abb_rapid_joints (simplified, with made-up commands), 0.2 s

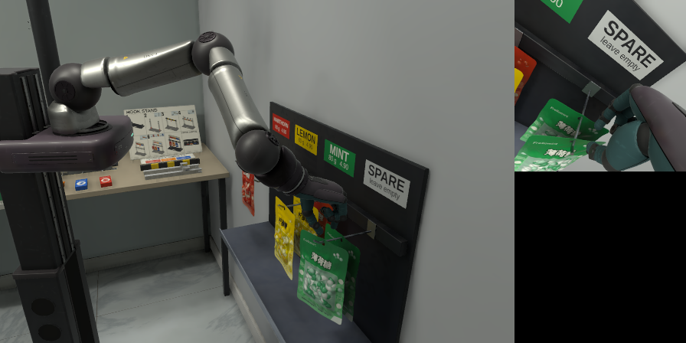R joints 6 77 -61 77 -59 -74 72, 628 -296 1146, 20 5 -98, 95 23 20, 8, tips 15 31 124, 16 63 125, 6 44 74, -10 40 66, -21 39 60. Torso joints 976. Camera 438 -947 1522, 7 93 -36, 100 -7 0
MoveAbsJ [6.2,77.3,-61.4,76.9,-58.9,-73.9,72.0], v10, fine, tool0;
g_MoveTo 8.1;
Set_thumb [14.8,30.5,124.2];
Set_index [15.6,63.5,125.5];
Set_middle [6.5,43.7,74.3];
Set_ring [-9.7,40.5,66.0];
Set_little [-21.4,39.2,59.5];
Set_torso [976.1];

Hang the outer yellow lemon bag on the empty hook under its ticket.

MoveAbsJ [1.0,73.7,-58.2,88.9,-53.2,-77.8,61.5], v300, fine, tool0;
g_MoveTo 7.9;
Set_thumb [14.9,30.4,124.1];
Set_index [15.6,63.8,125.5];
Set_middle [6.5,43.6,73.7];
Set_ring [-9.7,40.5,66.2];
Set_little [-21.2,39.2,59.8];
